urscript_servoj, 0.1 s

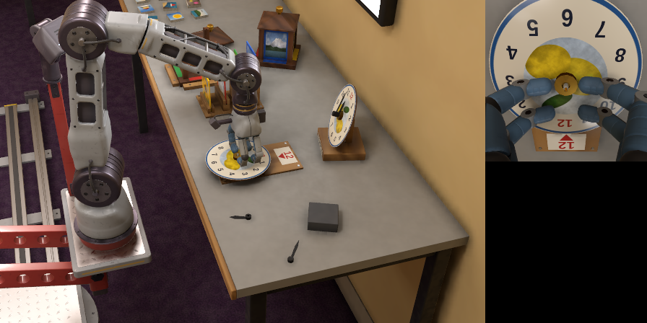R joints 15 -2 117 0 65 -106, 673 -98 27, 0 -1 -100, -2 100 -1, 27, tips 18 -22 130, 18 21 130, -18 21 131, -18 -21 131. Torso joints 94. Camera 249 -1426 1132, 23 74 -63, 96 -29 1
servoj([0.2547, -0.0424, 2.0420, -0.0079, 1.1393, -1.8455])
rq_move(200)
set_thumb([0.018, -0.022, 0.130])
set_index([0.018, 0.021, 0.130])
set_middle([-0.018, 0.021, 0.131])
set_ring([-0.018, -0.021, 0.131])
set_torso([0.094])

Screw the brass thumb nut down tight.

servoj([0.2411, -0.0484, 2.0485, -0.0068, 1.1369, -2.1377])
rq_move(199)
set_thumb([0.018, -0.023, 0.131])
set_index([0.018, 0.021, 0.131])
set_ring([-0.018, -0.021, 0.130])
